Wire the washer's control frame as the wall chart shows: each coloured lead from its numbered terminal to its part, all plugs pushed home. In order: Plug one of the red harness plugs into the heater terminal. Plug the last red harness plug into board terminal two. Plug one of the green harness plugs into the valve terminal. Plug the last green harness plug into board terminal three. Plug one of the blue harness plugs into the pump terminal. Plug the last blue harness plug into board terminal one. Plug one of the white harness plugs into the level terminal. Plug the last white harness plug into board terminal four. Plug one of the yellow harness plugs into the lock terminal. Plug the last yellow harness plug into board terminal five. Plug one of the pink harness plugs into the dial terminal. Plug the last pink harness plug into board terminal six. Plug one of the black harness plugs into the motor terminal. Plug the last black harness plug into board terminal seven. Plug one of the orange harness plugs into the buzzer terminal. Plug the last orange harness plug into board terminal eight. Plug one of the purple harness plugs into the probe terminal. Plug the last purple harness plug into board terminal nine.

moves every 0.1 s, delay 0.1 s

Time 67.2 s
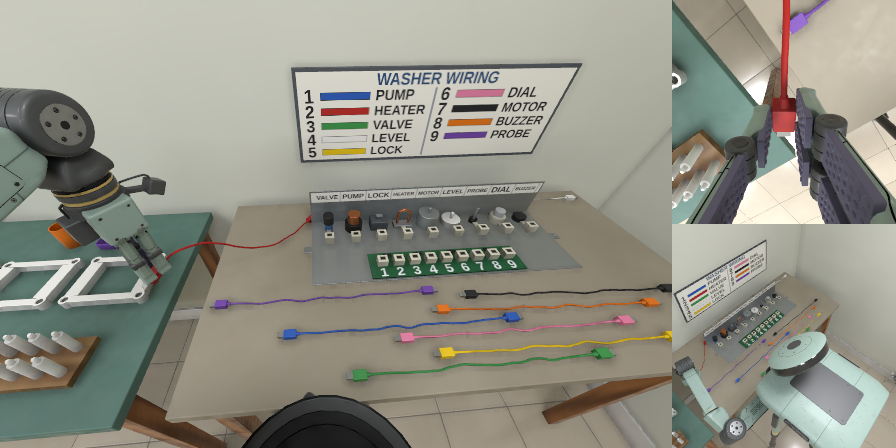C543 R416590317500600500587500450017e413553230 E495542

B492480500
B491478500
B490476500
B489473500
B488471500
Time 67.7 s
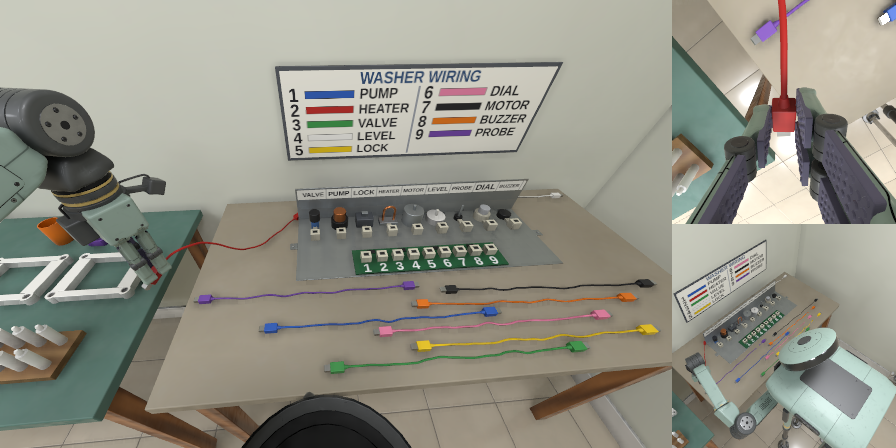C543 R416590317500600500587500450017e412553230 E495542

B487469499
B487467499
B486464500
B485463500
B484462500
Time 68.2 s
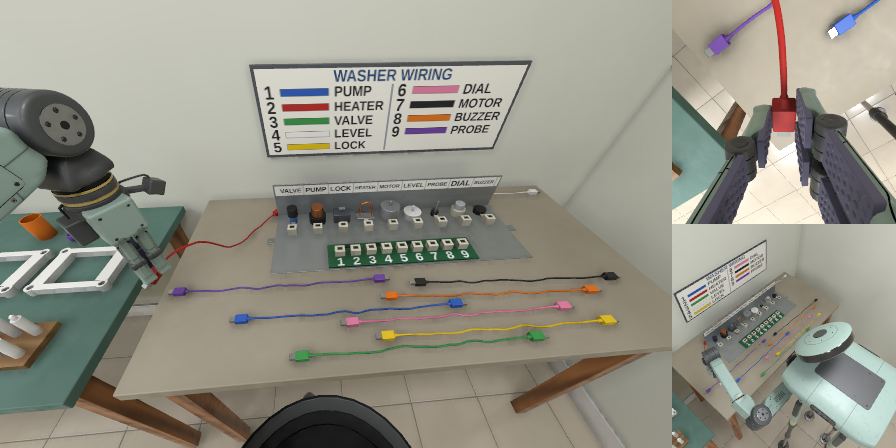C543 R416590317500600500587500450017e412553230 E495542

B483460500
B483458500
B483457499
B482456499
B481454500
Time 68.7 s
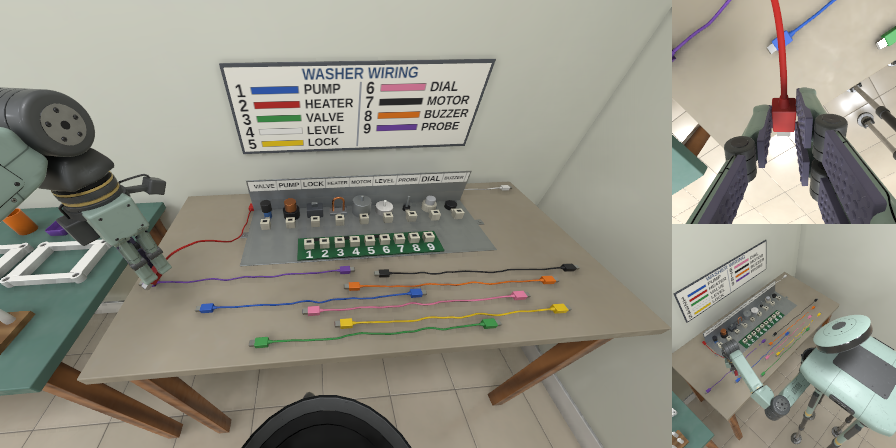C543 R416590317500600500587500450017e411553231 E495542

B481455500
B482455500
B482454500
B481454500
B480454499
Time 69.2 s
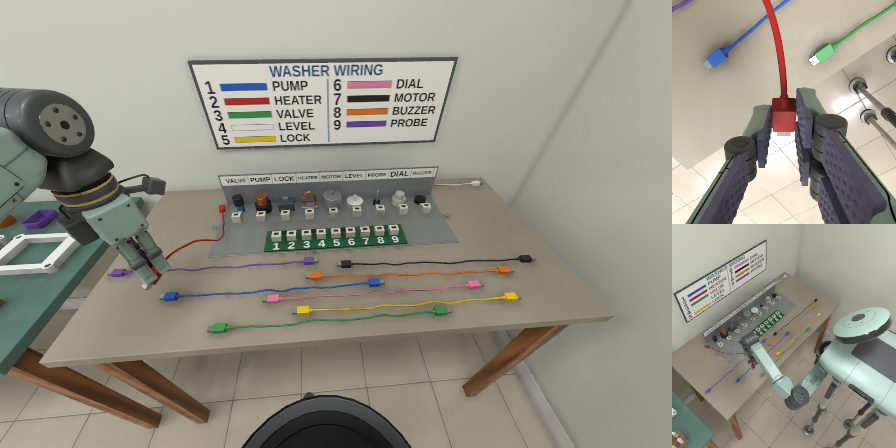C543 R416590317500600500587500450017e411553231 E495542

B481455499
B482455500
B482455500
B482455500
B482457500
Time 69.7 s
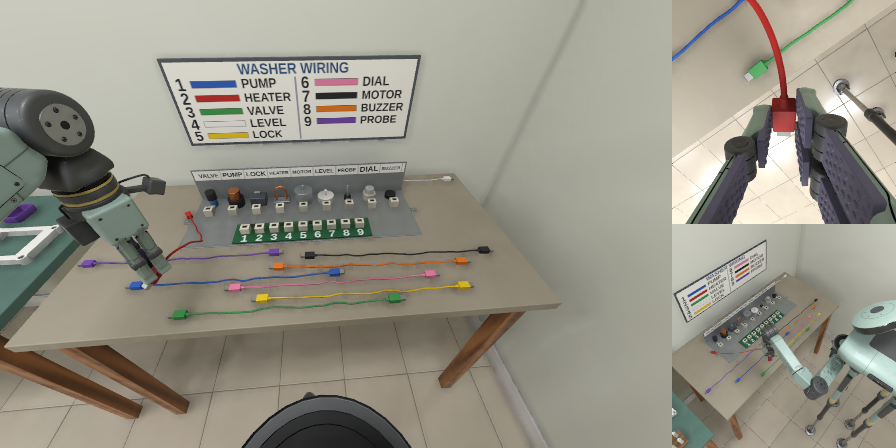C543 R416590317500600500587500450017e411553231 E495542

B483458500
B483459499
B484461499
B484462500
B485464500
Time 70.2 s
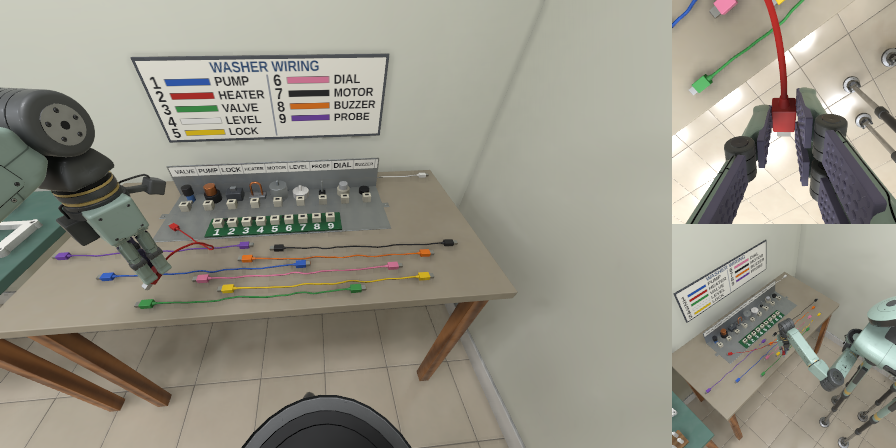C543 R416590317500600500587500450017e412553231 E495542

B486465500
B487468500
B488470500
B489472500
B490475500
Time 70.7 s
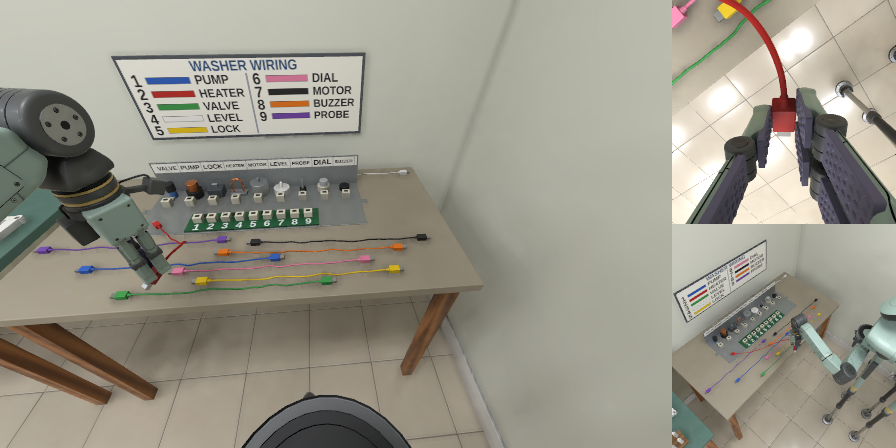C543 R416590317500600500587500450017e412553230 E495542

B490476500
B492480499
B493482499
B494485500
B495488500
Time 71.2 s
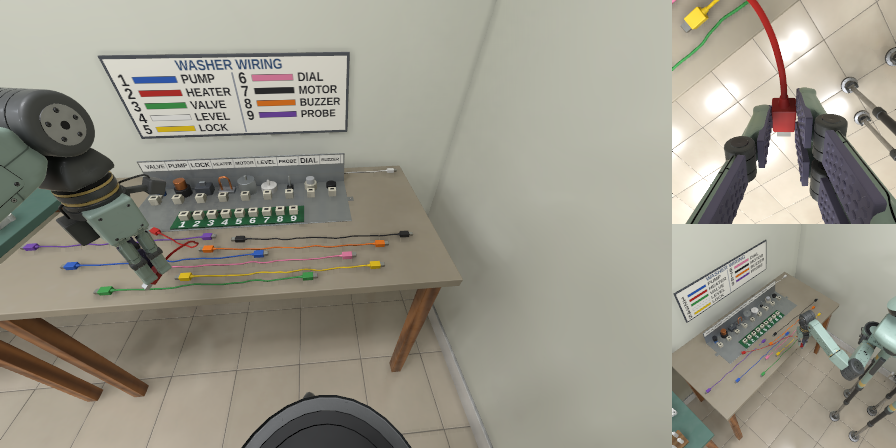C543 R416590317500600500587500450017e413553230 E495542

B496490500
B497493500
hold
hold
hold
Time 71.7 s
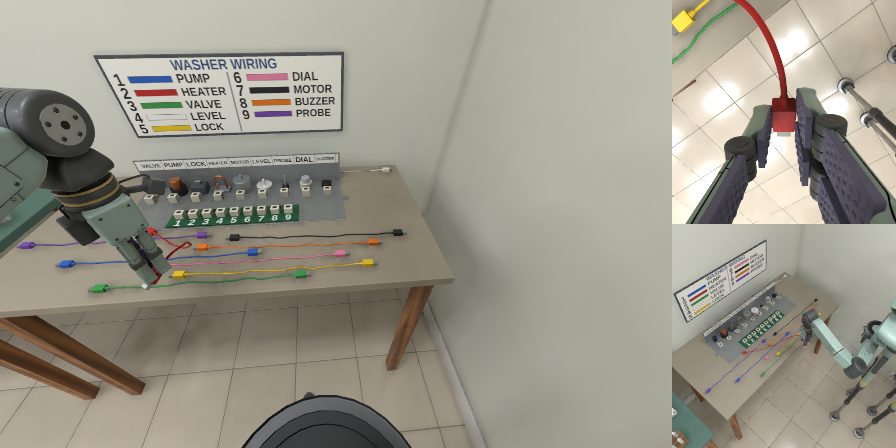C543 R416590317500600500587500450017e414553230 E495542

hold
hold
R497503514504497498500
R492507531509494495500
R489511547513492493500
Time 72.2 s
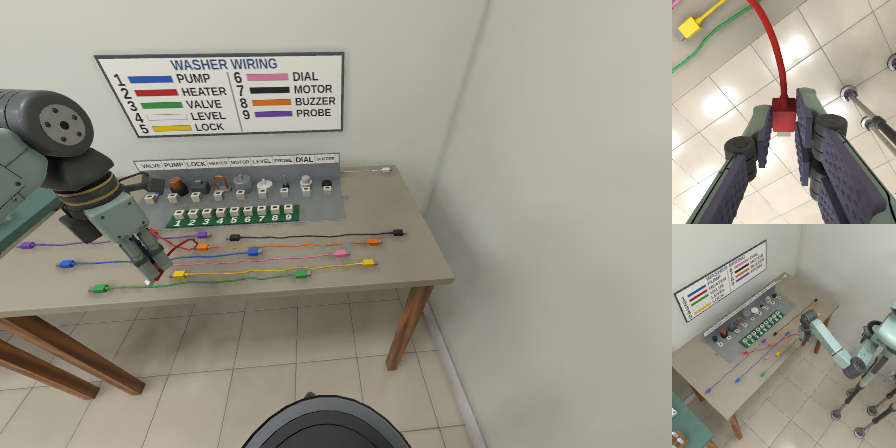C543 R415591321502600504588500453017e413554231 E495542

R486513557517490493500
R485513561519489493500
R485513563520488493500
R485513564520488494500
R484513564520488495500
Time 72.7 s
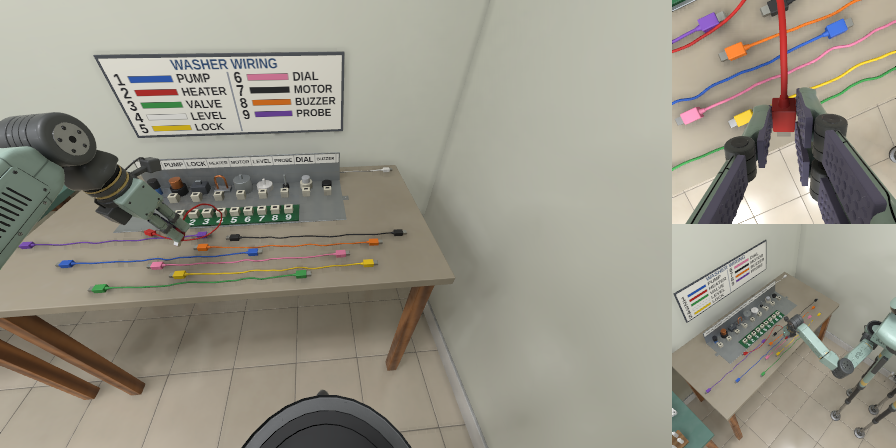C543 R407597351511593535596500471017e409566243 E495542

R484513563520488496500
R484513564521488497500
R485512563520488498500
R484512564520488498500
R485511564520489499500
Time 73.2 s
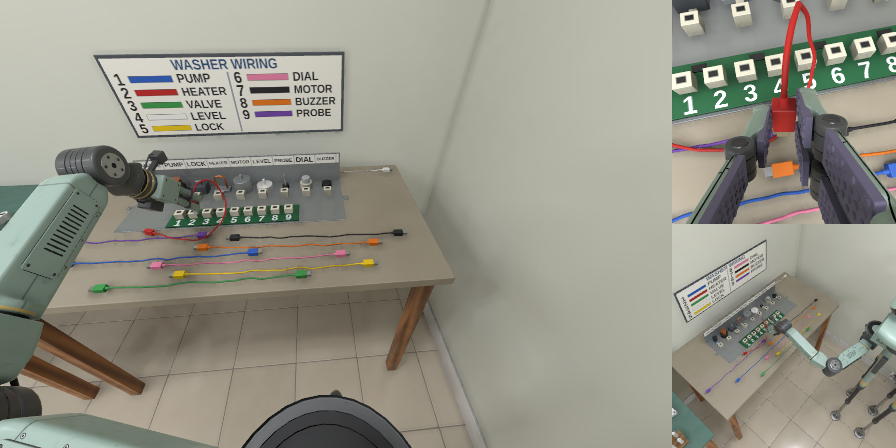C543 R397604385506575566600500491017e408580256 E495542

R485511566520489500500
R486511566518490501500
R488511564515491501500
R491514557510493501500
R495519550506496501500
